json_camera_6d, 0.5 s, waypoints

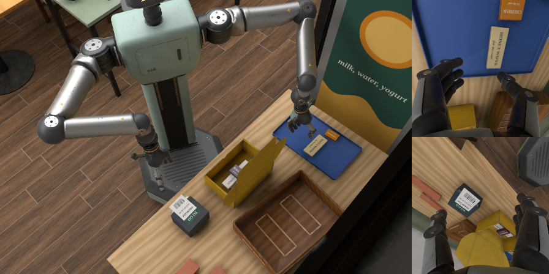R -171 149 1612, 22 71 67, 1 -69 72, 126, tips 0 -75 145, 23 74 147, 0 74 147, -23 74 147. L 437 -28 1797, 23 59 77, 67 47 -57, 64, tips 0 41 145, 23 -40 146, 0 -40 146, -23 -40 147. Base. Camera 1646, -5 -52 -85
{"right": {"position": [-0.171, 0.149, 1.612], "rotation": [-0.976, 0.152, 0.154, 0.006, -0.691, 0.723], "gripper": 0.126, "thumb": [0.000, -0.075, 0.145], "index": [0.023, 0.074, 0.147], "middle": [0.000, 0.074, 0.147], "ring": [-0.023, 0.074, 0.147]}, "left": {"position": [0.437, -0.028, 1.797], "rotation": [0.704, -0.649, 0.290, 0.672, 0.475, -0.569], "gripper": 0.064, "thumb": [0.000, 0.041, 0.145], "index": [0.023, -0.040, 0.146], "middle": [0.000, -0.040, 0.146], "ring": [-0.023, -0.040, 0.147]}, "base": [0.000, 0.000, 0.000]}

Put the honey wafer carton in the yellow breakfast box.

{"right": {"position": [-0.171, 0.149, 1.612], "rotation": [-0.976, 0.152, 0.154, 0.006, -0.691, 0.723], "gripper": 0.126, "thumb": [0.000, -0.075, 0.145], "index": [0.023, 0.074, 0.147], "middle": [0.000, 0.074, 0.147], "ring": [-0.023, 0.074, 0.147]}, "left": {"position": [0.503, 0.006, 1.809], "rotation": [0.709, -0.637, 0.301, 0.687, 0.528, -0.499], "gripper": 0.064, "thumb": [0.000, 0.042, 0.145], "index": [0.023, -0.041, 0.146], "middle": [0.000, -0.041, 0.146], "ring": [-0.023, -0.040, 0.147]}, "base": [0.000, 0.000, 0.000]}
